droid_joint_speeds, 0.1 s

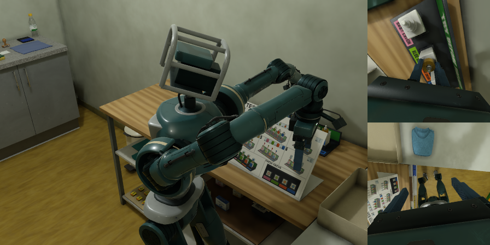R joints 134 18 -102 84 -49 98 -116, 413 -50 446, 0 0 -100, 0 -100 0, 110. L joints -61 121 -51 51 -151 -59 41, 215 766 106, 0 -1 -100, 81 59 0, 29. Torso joints 439. Base. Camera 554 -971 1073, -43 75 -50, 88 47 -4

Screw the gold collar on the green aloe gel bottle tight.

[0.01, 0.00, 0.00, 0.01, 0.00, 0.00, 0.01, 0.00, 0.24, -0.14, 0.15, -0.05, -0.42, 0.03, -1.79, 0.99, 0.000, 0.000, 0.000, 0.00]
